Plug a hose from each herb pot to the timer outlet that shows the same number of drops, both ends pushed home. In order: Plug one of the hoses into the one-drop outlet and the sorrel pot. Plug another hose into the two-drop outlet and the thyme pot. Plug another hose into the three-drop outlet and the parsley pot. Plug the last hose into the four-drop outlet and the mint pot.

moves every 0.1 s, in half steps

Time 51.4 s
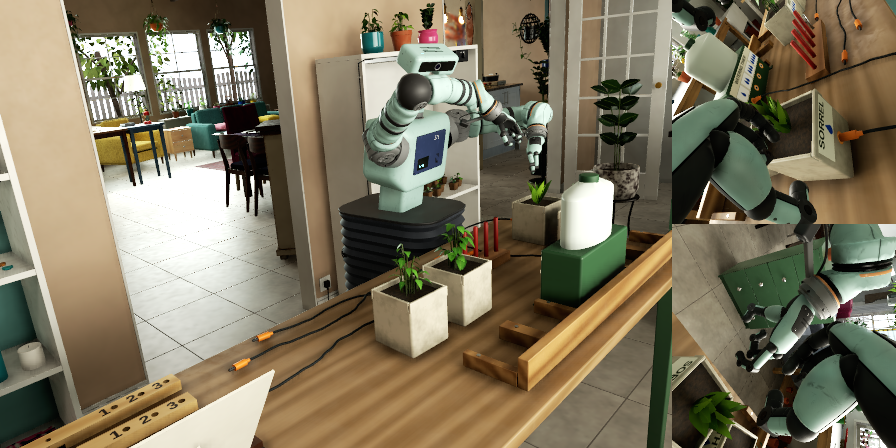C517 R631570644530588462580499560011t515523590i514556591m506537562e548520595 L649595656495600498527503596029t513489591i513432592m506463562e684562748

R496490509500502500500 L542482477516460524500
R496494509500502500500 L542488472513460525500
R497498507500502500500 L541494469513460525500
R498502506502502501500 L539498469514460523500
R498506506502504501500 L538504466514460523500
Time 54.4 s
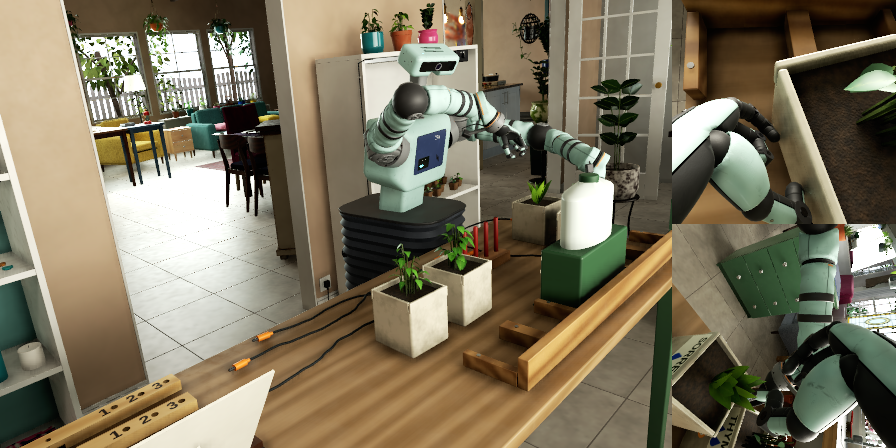C517 R630578635526589462584498554011t515523590i514556591m506537562e544526591 L668628609429566475431442544028t510489590i513432591m506463562e671574703

L459496485500474500500
L460496486500474500500t506502501
L466496488500480500500
L473496491500486500500e495484491
L483496493500492500500t506502500
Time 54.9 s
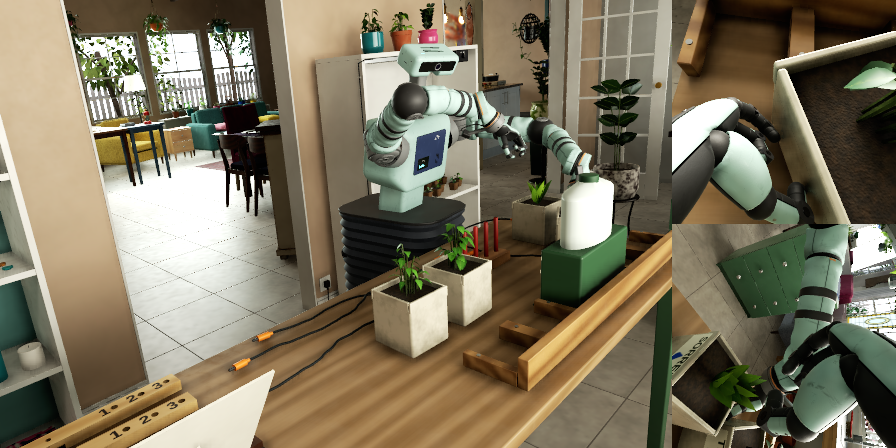C517 R630578635526589462584498554011t515523590i514556591m506537562e544526591 L661628606435566463424442531029t511489591i513432591m506463562e672570703

L490496498
L497496507
L502496516t505501500
L503496514
Lt498499500
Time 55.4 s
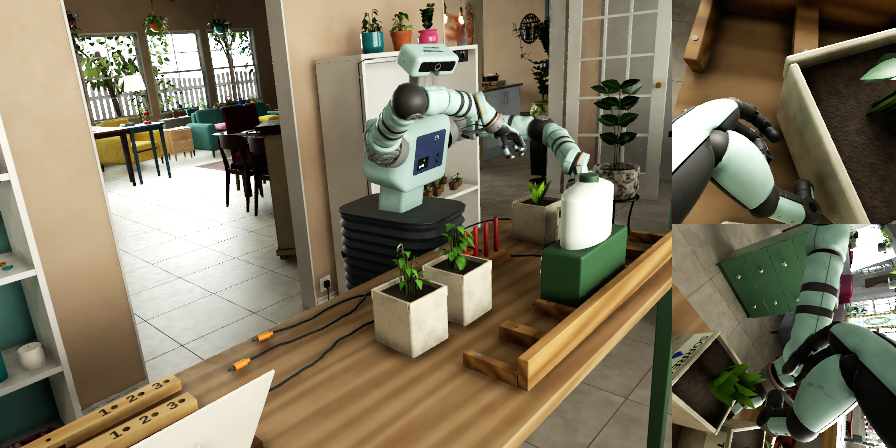C517 R630578635527589462584498554011t515523590i514556591m506537562e544526591 L661627608435566462424442531030t517491591i513432591m506463562e673569705

Lt496499500
hold
R499498497 L499494502t498497500i500503500
R497502481 L507480503t500491500i501508500
R495508461500504500500 L519460506501500498500t501490500
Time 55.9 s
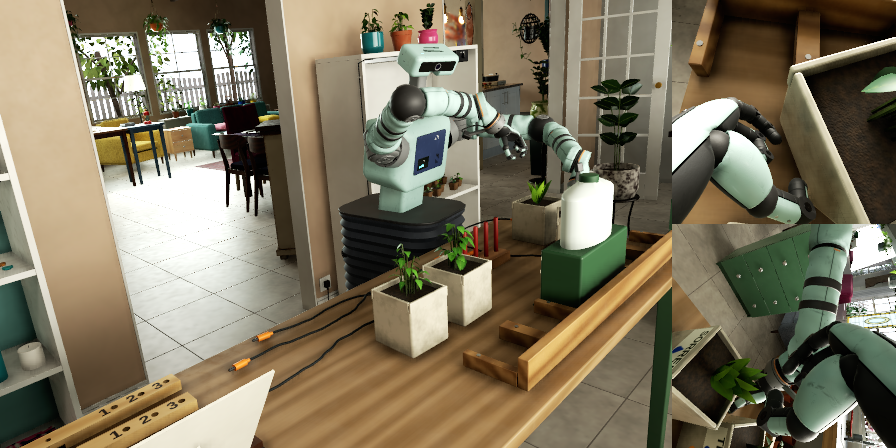C517 R630579631526589462584498554011t515523590i514556591m506537562e543527591 L663625608435566463424442531023t513485591i513437592m506463562e673568705

R488514436497512501500 L529434514505502493500t500497499i500502499
R480518414497522501500 L532412526509506489500t500502500i500502500
R470520401498530499500 L531400541515512480500t500499500i500505500
R462520395496538500500e447512493 L525396554523516471500t501494500i501505500
R455520395495542502500 L520402560527518466500t501497500i501504500
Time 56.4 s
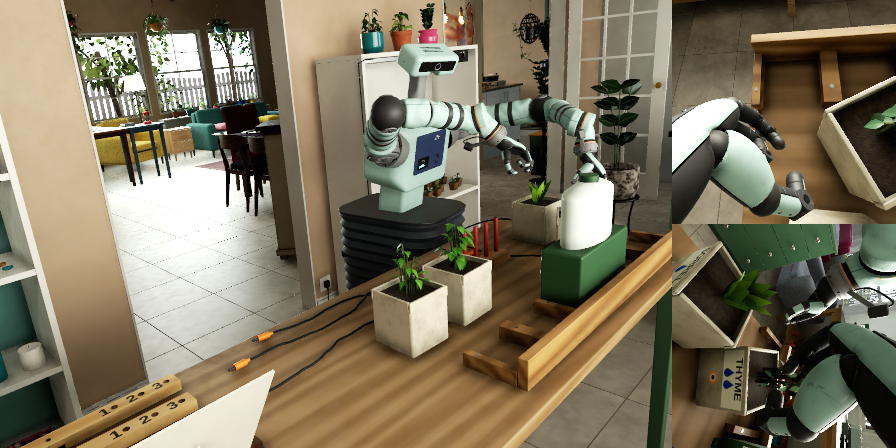C517 R622585605515588455595500530011t515523590i514556591m506537562e530532587 L672601618446581478417453531014t514480591i514443591m506463562e675552710

R451520395496546500500 L516412565528520464500t500496500i500502500
R449522394494548500500 L513428566528520464500t500498500
R447522398493548501500 L512440566530520465500t500499500
R450522407495544502500 L507458561529518467500t500499499i501504499m500500499
R455520421496538500500 L504472554524516469500i500500501m499500500
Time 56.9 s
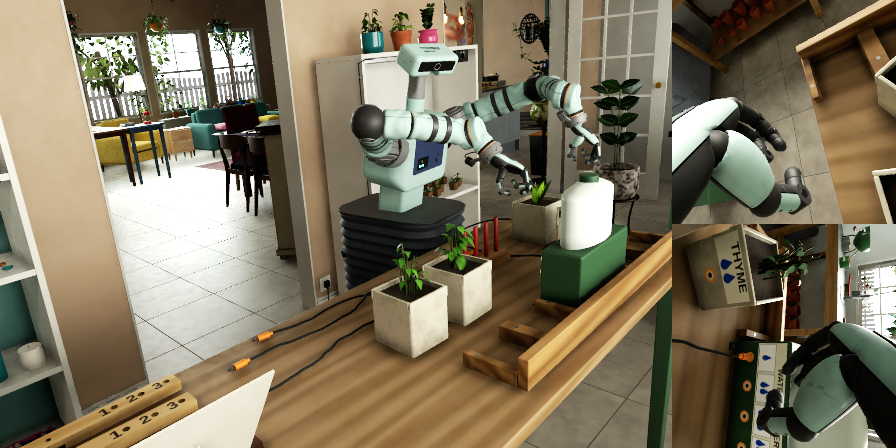C517 R608592577493586450599500488011t515523590i514556591m506537562e517536587 L676586636474596508411473537010t514478590i515446591m506463562e673534716

R466514442497528501500 L503484540518512477500t500499500i500499500
R478508465497518501500 L502492527512506488500m500500501
R492502484497510501500 L500496515507502494500i500499500
R499498497
hold
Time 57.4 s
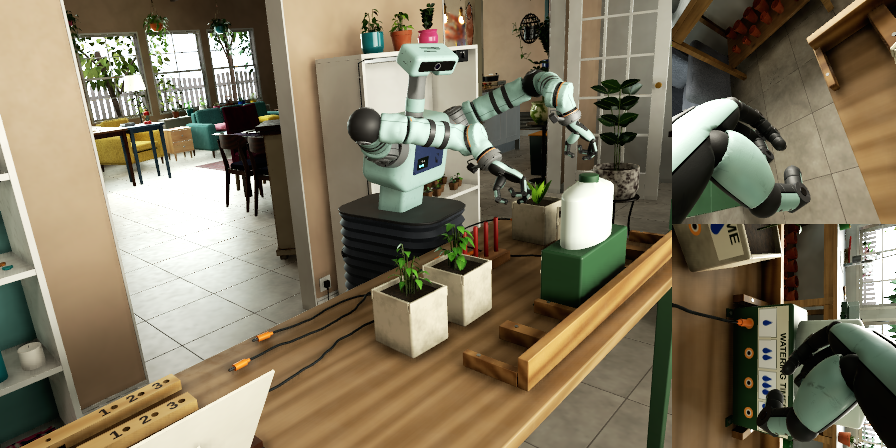C517 R603594569487585450597501476011t515523590i514556591m506537562e515538587 L676584641484597517410478539011t514477591i515444592m505463562e672530718

hold
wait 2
B499498499
B497492498
B494484496
B491476493
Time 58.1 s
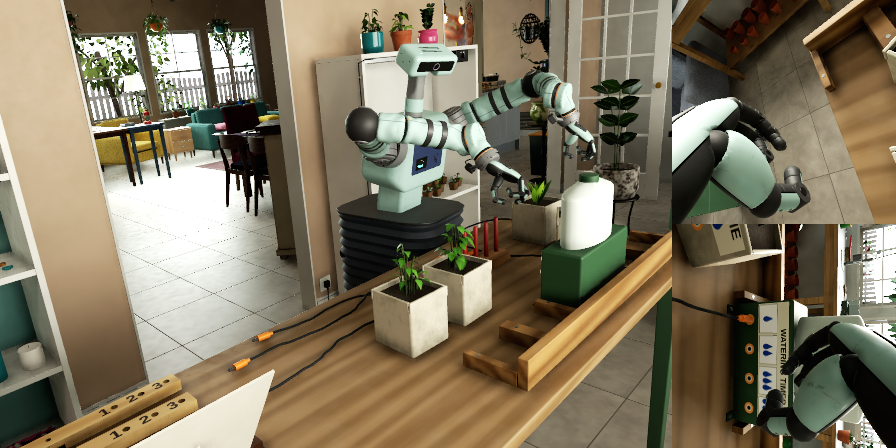C517 R600594568486585449597501475011t515523590i514556591m506537562e511538585 L674585639483597517411478539011t514477591i515444592m505463562e669530715

B488468491
B485461489
B483454487
B480449486
B478444484
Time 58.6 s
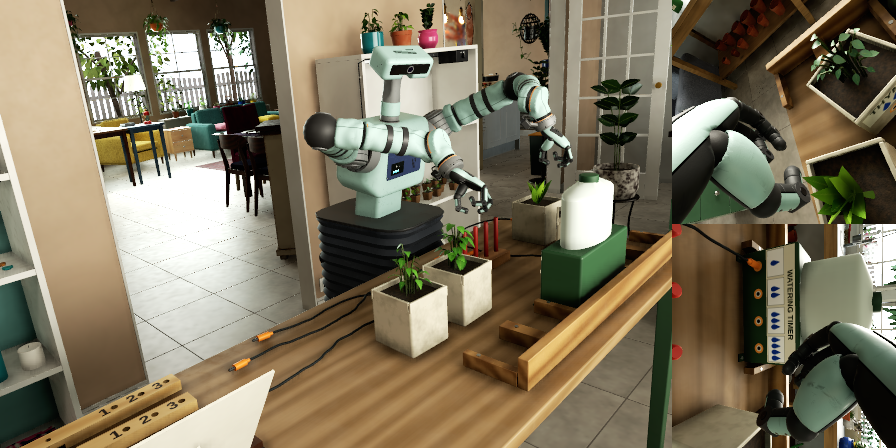C517 R571594555484585450596501471011t515523590i514556591m506537562e484538576 L648585622484597518412478543011t514477591i515444592m505463562e647530699

B477441483
B476438483
B476437482
B476437482
B475437482
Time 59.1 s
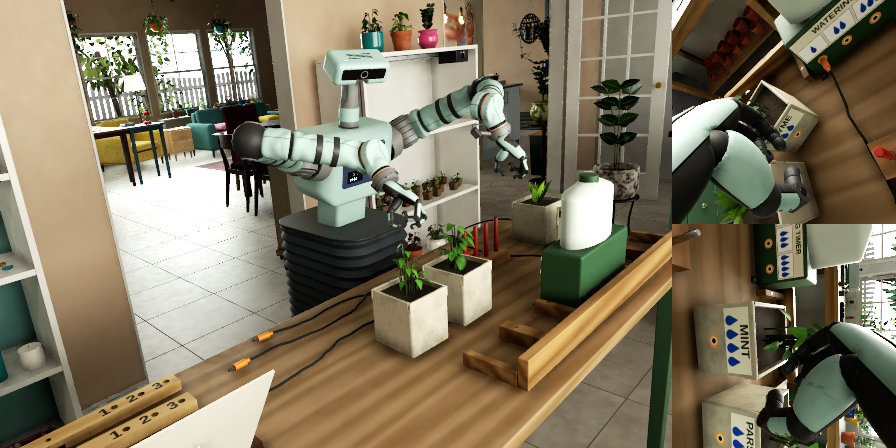C517 R527594538481585452594501465011t515523590i514556591m506537562e442538565 L608584600486597519416478549011t514477591i515444592m505463562e613530677

B476439483
B478443484
B479447484
B481451486
B484457488
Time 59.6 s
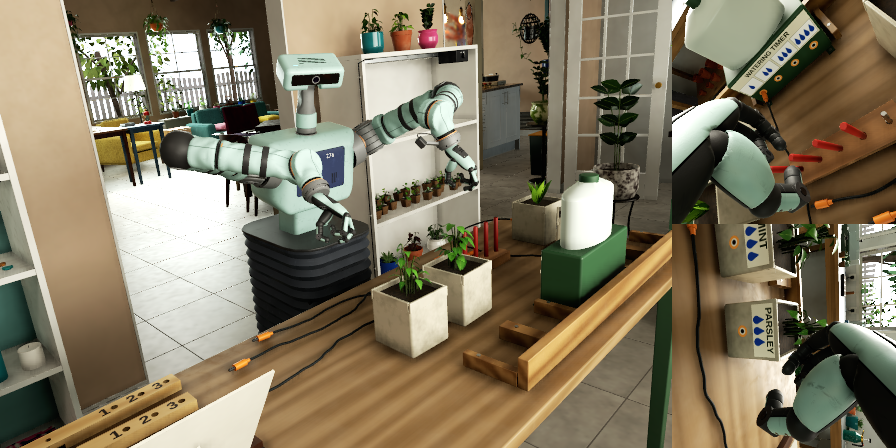C517 R486594525478585453591501459011t515523590i514556591m506537562e403538558 L570584582487597520419478554011t514477591i515444592m505463562e581531658

B486464490
B489471492
B492479494
B495488496
hold
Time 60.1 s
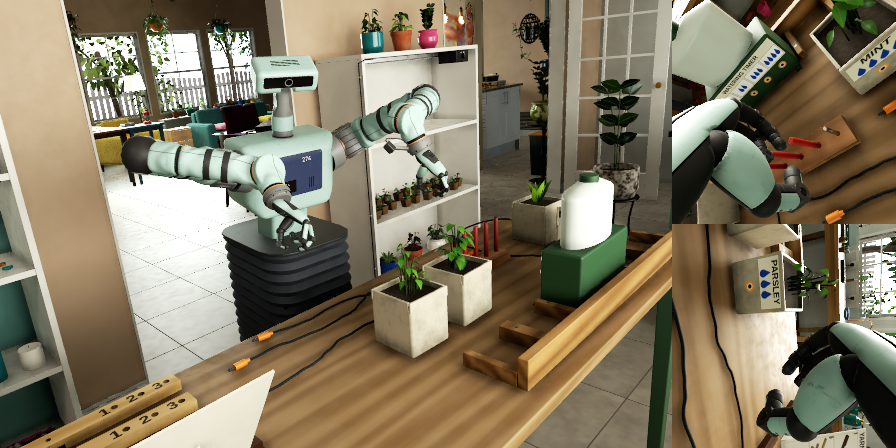C517 R467594520477585454590501456011t515523590i514556591m506537562e385538555 L553584574488597520420478556011t514477591i515444592m505463562e566531651

hold
hold
hold
hold
hold
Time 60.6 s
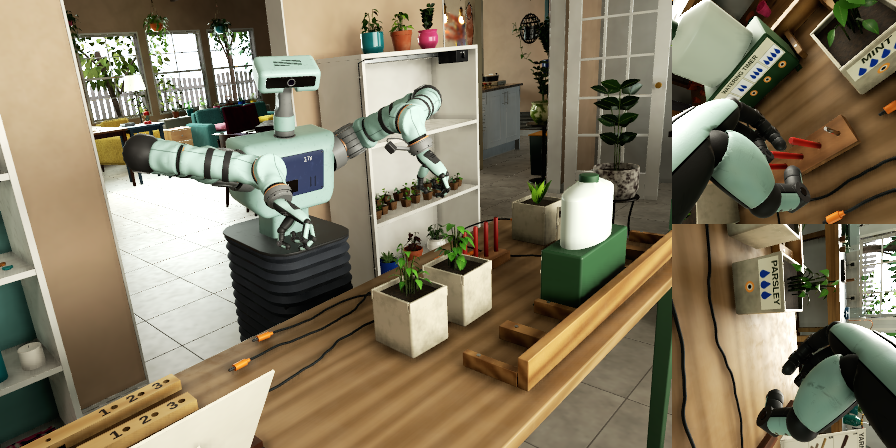C517 R468594520476585453590501456011t515523590i514556591m506537562e384538555 L553585575487597520420478556011t514477591i515444592m505463562e565530651

hold
hold
R499498502 L502498505
R489502491500506500500 L504498512502502494500
R476508475498514499500 L505498524505506487500
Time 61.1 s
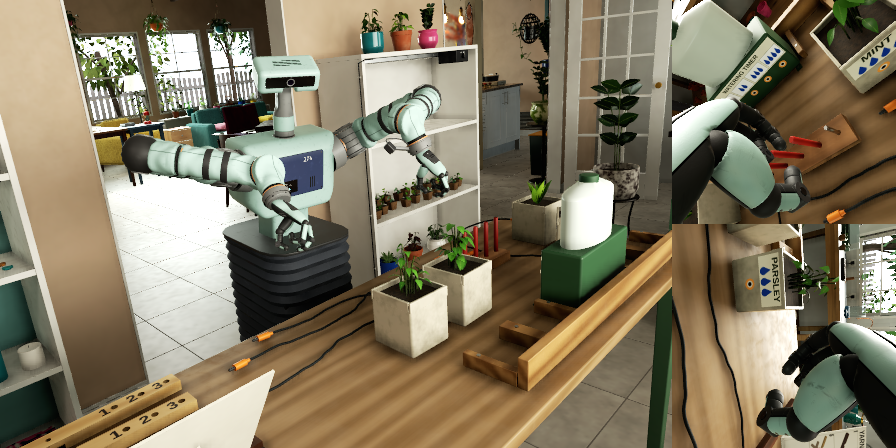C517 R466595519476585454589501455011t515523590i514556591m506537562e384538555 L554585576489597521420479557011t514477591i515444592m505463562e565530651

R459518457497524501500 L507506535508510480500
R447530445497530501500 L509516545513512473500
R440540436497532501500 L511534552515514469500
R436548430497530501500 L510554554515514469500
R440558431497522501500 L509576551514514471500
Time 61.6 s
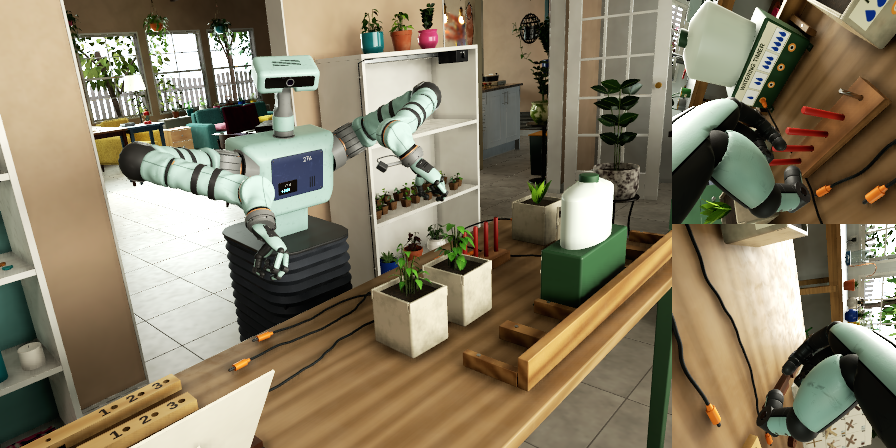C517 R451605503464585461574501433011t515523590i514556591m506537562e382543555 L557593588516594531424492564011t514477591i515444592m505463562e566529654

R447566439497514501500 L509592547513512475500
R459568448e512526488 L507602540511508479500
R471568460e514524486 L504604532509508484500
R482560471 L503596525506506490500
R491552481 L503584519503504493500
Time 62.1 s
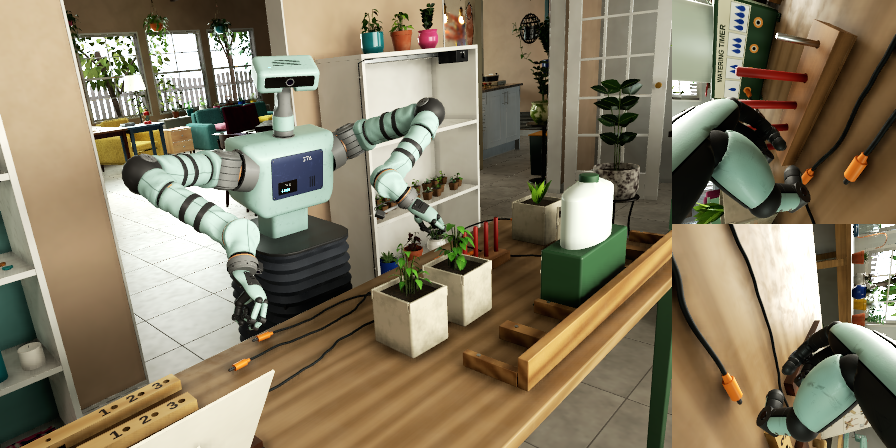C517 R441624489461584463570501428011t515523590i514556591m506537562e384550552 L559620598536585538429499570011t514477591i515444592m505463562e567541647

R496536488 L501560513
R498522495 L500538511501502498500
L500518506501500498500
R501498503
R501496503
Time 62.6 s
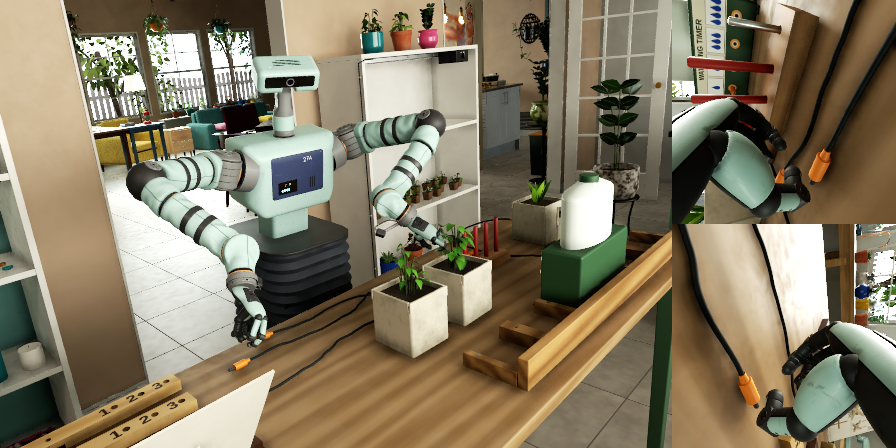C517 R440630487461584462570500429011t515523590i514556591m506537562e386553551 L559630599539584538429500571011t514477591i515444592m505463562e567548644

hold
R501498503 L501500503
R501512503 L500512504
R499526502 L498526506
R499532502 L498532506
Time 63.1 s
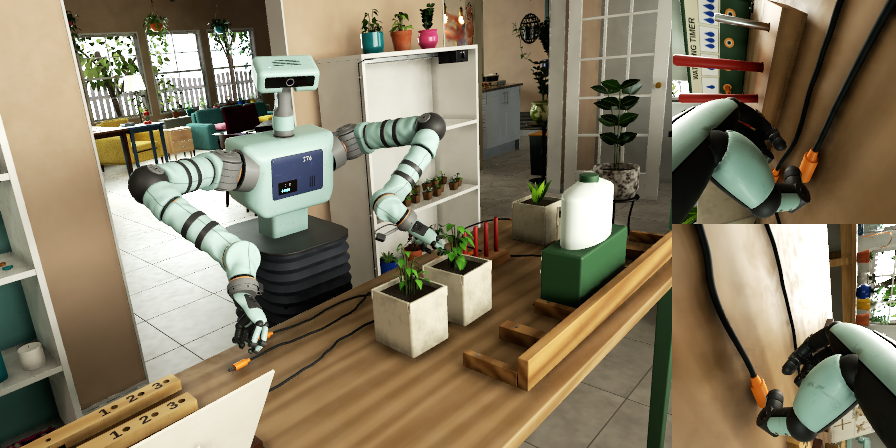C517 R440635487461584462570500429011t515523590i514556591m506537562e387555550 L559635600539584538429500571011t514477591i515444592m505463562e567550643

R499530502500502500500 L498530504
R501524503 L498526504
R500518504 L500522504
R498510504 L500512504
hold
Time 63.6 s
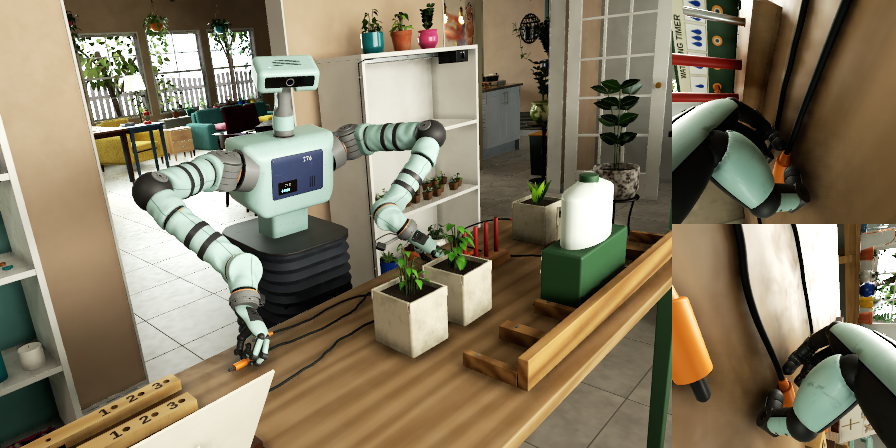C517 R440640487461584463569500428011t515523590i514556591m506537562e388559549 L559640600539584538429500571011t514477591i515444591m505463562e566555641

L499500502500502500500
hold
Lt501500500
Rt500503500i500498500 Lt501497500i500503500
Rt500505500i501495500 Lt501495500i501505500
hold
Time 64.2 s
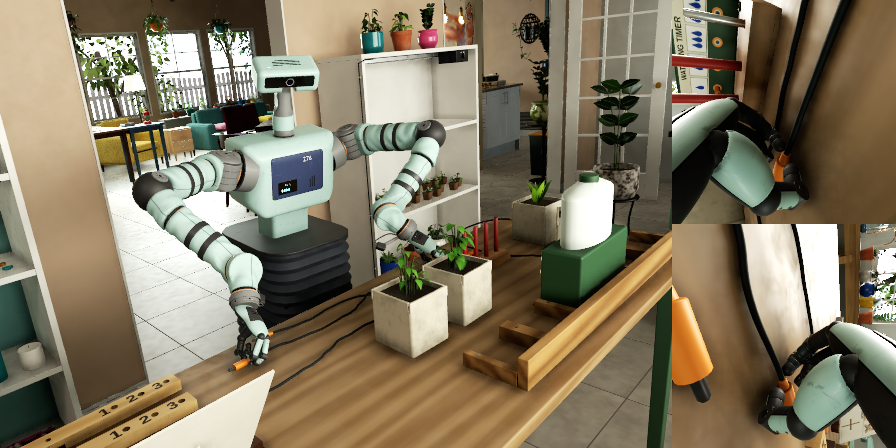C517 R440640487461584463569500428007t514526590i515553591m506537562e388559549 L559640600539584538430500571007t514474590i515446591m505463562e566556641

Ri500496500 Li501505500
Ri500496500 Li500505500
Rt500501500i500496500
Rt500501500i500496500 Lt500499500i500504500
Rt500503500i500496500 Lt500498500i500504500
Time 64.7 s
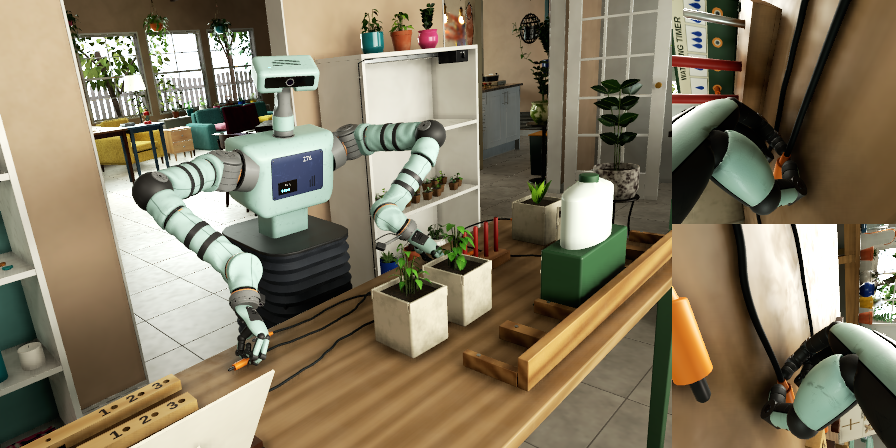C517 R440640487461584463569500428002t515528590i515548591m506537562e388559549 L559640600539584538430500571002t514472590i515451591m505463562e566556641

Rt500503500i500496500 Lt500497500
Rt500504500i500496500 Lt500502500i500504501
Rt500501499i500498499 Lt501500500i500501500
Rt501505497i501495497m500500498 L500500504t501496498i501503498m500500498
Rt501509495i502492495m500500497 Lt501491496i501505496m500500497
